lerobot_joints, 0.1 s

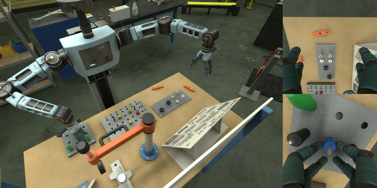R joints 51 81 -77 124 -110 73 26, 353 -312 43, 0 0 -100, -94 -34 0, 23, tips 19 -20 131, 19 20 131, -19 14 131, -19 -13 131. L joints 121 64 -125 59 -75 91 -10, 496 550 251, 0 0 -100, 100 0 0, 112, tips 19 66 131, 19 -66 131, -19 -66 131, -19 66 131. Torso joints 762. Base. Camera 939 -170 862, -58 33 -74, 54 84 -5
{"right_j1.pos": 51.3, "right_j2.pos": 80.7, "right_j3.pos": -76.7, "right_j4.pos": 124.4, "right_j5.pos": -109.6, "right_j6.pos": 72.8, "right_j7.pos": 26.1, "right_grip.pos": 21, "right_thumb_x.pos": 18.7, "right_thumb_y.pos": -20.0, "right_thumb_z.pos": 131.3, "right_index_x.pos": 18.6, "right_index_y.pos": 19.6, "right_index_z.pos": 131.1, "right_middle_x.pos": -18.6, "right_middle_y.pos": 13.8, "right_middle_z.pos": 130.8, "right_ring_x.pos": -18.6, "right_ring_y.pos": -12.7, "right_ring_z.pos": 131.0, "left_j1.pos": 121.1, "left_j2.pos": 64.2, "left_j3.pos": -125.1, "left_j4.pos": 58.6, "left_j5.pos": -75.4, "left_j6.pos": 91.1, "left_j7.pos": -9.5, "left_grip.pos": 100, "left_thumb_x.pos": 18.6, "left_thumb_y.pos": 66.1, "left_thumb_z.pos": 131.0, "left_index_x.pos": 18.6, "left_index_y.pos": -66.1, "left_index_z.pos": 131.0, "left_middle_x.pos": -18.6, "left_middle_y.pos": -66.1, "left_middle_z.pos": 131.0, "left_ring_x.pos": -18.6, "left_ring_y.pos": 66.1, "left_ring_z.pos": 131.0, "t1.pos": 762.4, "forward.pos": 0.0, "left.pos": 0.0, "turn_left.pos": 0.0}

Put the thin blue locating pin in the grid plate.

{"right_j1.pos": 51.3, "right_j2.pos": 80.6, "right_j3.pos": -76.7, "right_j4.pos": 124.4, "right_j5.pos": -109.6, "right_j6.pos": 72.8, "right_j7.pos": 26.0, "right_grip.pos": 3, "right_thumb_x.pos": 18.7, "right_thumb_y.pos": -15.0, "right_thumb_z.pos": 131.3, "right_index_x.pos": 18.6, "right_index_y.pos": 14.6, "right_index_z.pos": 131.1, "right_middle_x.pos": -18.6, "right_middle_y.pos": 11.8, "right_middle_z.pos": 130.8, "right_ring_x.pos": -18.6, "right_ring_y.pos": -11.7, "right_ring_z.pos": 131.0, "left_j1.pos": 121.0, "left_j2.pos": 64.2, "left_j3.pos": -125.1, "left_j4.pos": 58.6, "left_j5.pos": -75.4, "left_j6.pos": 91.1, "left_j7.pos": -9.5, "left_grip.pos": 100, "left_thumb_x.pos": 18.6, "left_thumb_y.pos": 66.1, "left_thumb_z.pos": 131.0, "left_index_x.pos": 18.6, "left_index_y.pos": -66.1, "left_index_z.pos": 131.0, "left_middle_x.pos": -18.6, "left_middle_y.pos": -66.1, "left_middle_z.pos": 131.0, "left_ring_x.pos": -18.6, "left_ring_y.pos": 66.1, "left_ring_z.pos": 131.0, "t1.pos": 762.4, "forward.pos": -0.2, "left.pos": 0.1, "turn_left.pos": 0.0}
